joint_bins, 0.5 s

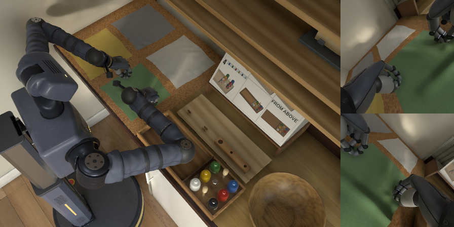R joints 73 16 -90 119 -143 90 -96, 428 52 18, 0 0 -100, 96 29 0, 0, tips 17 48 123, 23 57 125, 6 48 125, -10 42 56, -22 41 52. L joints 53 75 -70 141 38 -72 68, 409 244 18, 0 0 -100, -100 6 0, 0, tips 17 -51 121, 24 -60 124, 4 -40 121, -10 -41 57, -22 -41 52. Torso joints 700. Base. Camera 67 -691 1332, 27 42 -87, 84 -55 0

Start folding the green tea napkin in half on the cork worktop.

129 128 134 130 132 133 126 0 127 127 128 128 128 128 128 130 128 128 129 127 128 128 127 133 129 132 130 137 124 125 0 128 130 129 128 128 128 129 125 129 128 127 126 128 128 128 128 128 128 128
